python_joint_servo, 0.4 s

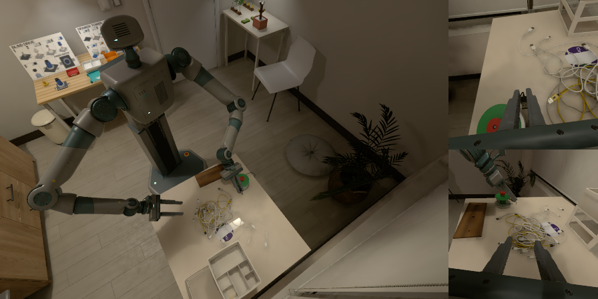R joints 31 73 -76 113 -49 1 -78, 508 -284 138, 55 65 -52, 76 -65 0, 50. L joints 48 23 -82 92 15 -61 -115, 684 36 70, 62 -17 -77, -26 -97 0, 14. Torso joints 824. Base. Camera 956 -408 1290, -37 42 -83, 77 64 -2
right.servo_j([0.540, 1.270, -1.330, 1.971, -0.851, 0.018, -1.356])
right.gripper.move(0.050)
left.servo_j([0.845, 0.409, -1.427, 1.613, 0.270, -1.073, -2.002])
left.gripper.move(0.014)
torso.move(0.824)
base.move(0.000, 0.000, 0.000)

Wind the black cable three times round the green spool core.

right.servo_j([0.538, 1.270, -1.327, 1.971, -0.851, 0.019, -1.356])
left.servo_j([0.854, 0.503, -1.386, 1.565, 0.288, -1.009, -1.981])
left.gripper.move(0.000)
